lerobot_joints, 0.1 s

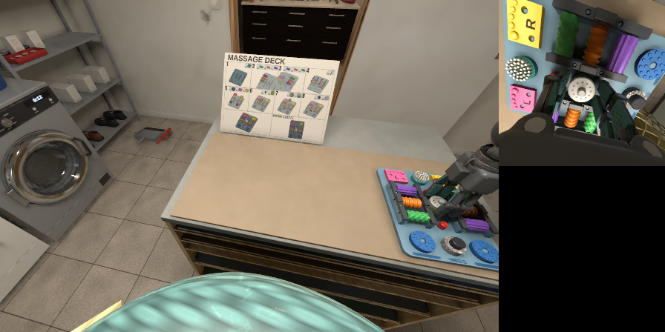R joints 119 70 64 122 -82 -86 -50, 601 -359 67, 1 0 -100, -99 -16 0, 51. Torso joints 531. Camera 126 26 540, 65 23 -73, 34 -94 0
{"j1.pos": 118.9, "j2.pos": 70.0, "j3.pos": 64.0, "j4.pos": 122.0, "j5.pos": -81.5, "j6.pos": -86.1, "j7.pos": -49.7, "grip.pos": 45, "t1.pos": 531.3}

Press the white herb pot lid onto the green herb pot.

{"j1.pos": 118.8, "j2.pos": 70.0, "j3.pos": 64.0, "j4.pos": 122.0, "j5.pos": -81.6, "j6.pos": -86.0, "j7.pos": -49.7, "grip.pos": 49, "t1.pos": 531.2}
